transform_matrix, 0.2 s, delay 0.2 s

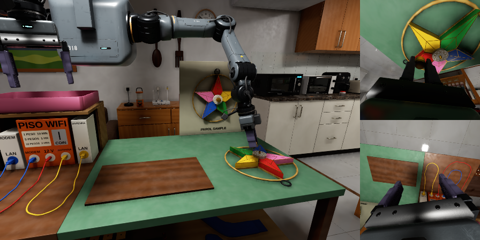R 458 36 377, 2 6 -100, 42 -91 -5, 94. L 255 667 118, 14 26 -95, -85 53 2, 27. Base. Camera 885 326 396, -96 6 -27, 6 100 0
right matrix: 0.907 0.420 0.022 0.458 0.418 -0.906 0.060 0.036 0.045 -0.046 -0.998 0.377; gripper: 0.094
left matrix: -0.516 -0.845 0.140 0.255 -0.804 0.534 0.262 0.667 -0.297 0.022 -0.955 0.118; gripper: 0.027
base: 0.000 0.000 0.000

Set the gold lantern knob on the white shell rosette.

right matrix: 0.907 0.420 0.022 0.459 0.418 -0.906 0.060 0.036 0.045 -0.045 -0.998 0.377
left matrix: -0.313 -0.950 0.011 0.207 -0.950 0.313 0.018 0.726 -0.020 -0.005 -1.000 0.097; gripper: 0.020
